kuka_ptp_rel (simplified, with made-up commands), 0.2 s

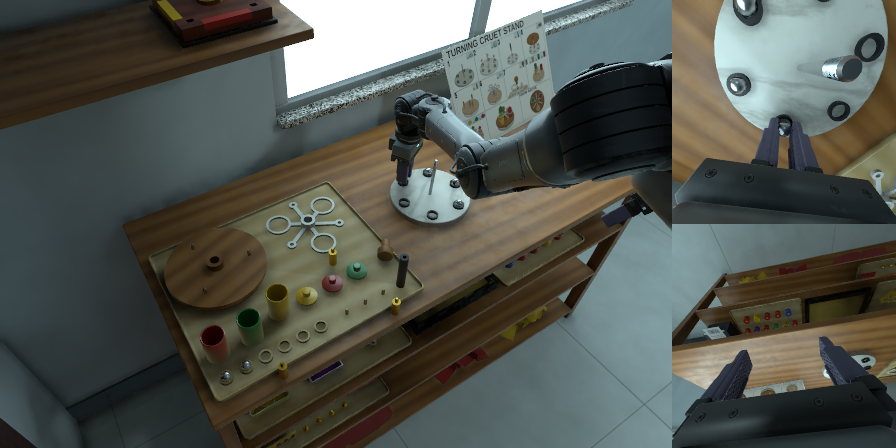R joints -35 19 -16 135 -12 -71 17, 287 -158 144, 40 14 -91, -34 94 0, 94. L joints 36 -4 1 43 21 -78 30, 608 233 47, 0 0 -100, -75 66 0, 18. Torso joints 567. Base. Camera -324 625 923, 67 -15 -73, -22 -98 0

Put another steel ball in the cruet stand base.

R: PTP_REL {A1 -0.05, A2 0.06, A3 -0.03, A4 0.02, A5 0.05, A6 0.02, A7 0.01}
L: PTP_REL {A1 -0.08, A2 -0.14, A3 0.67, A4 -1.01, A5 -0.57, A6 1.55, A7 0.15}
L: GRIP(30.7)
